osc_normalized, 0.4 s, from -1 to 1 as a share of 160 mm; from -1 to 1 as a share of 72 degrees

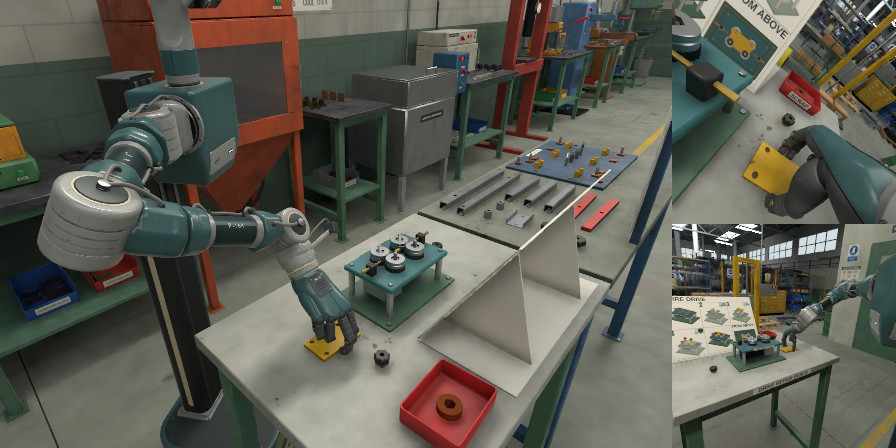R 440 -284 14, 1 0 -100, 83 -55 1, 56, tips 15 9 124, 24 80 126, 6 80 125, -10 40 66, -22 39 60. Base. Camera 584 -860 566, -20 86 -46, 98 21 -3

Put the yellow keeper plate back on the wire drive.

[0.000, 0.000, 0.000, 0.000, 0.000, 0.000, 0.20, 0.005, 0.080, -0.013, -0.005, -0.033, -0.007, 0.000, -0.036, -0.013, 0.000, 0.000, -0.030, 0.005, 0.000, -0.019, 0.000, 0.000, 0.000]
